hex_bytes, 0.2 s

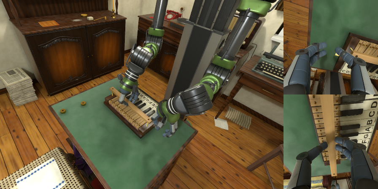R -6 522 523, 5 100 5, 71 -7 70, 15, tips 0 -15 144, 12 17 146, -12 17 146. L 144 515 368, 0 100 0, -82 0 57, 21, tips 0 20 146, 12 -19 147, -12 -18 146. Base. Camera 1397, 7 66 75, 99 -11 0

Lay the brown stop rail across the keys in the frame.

80B7F482A8157F47E1FE5800800800800800800800800800800800800800800800D5D800800800800800800800800800800800800
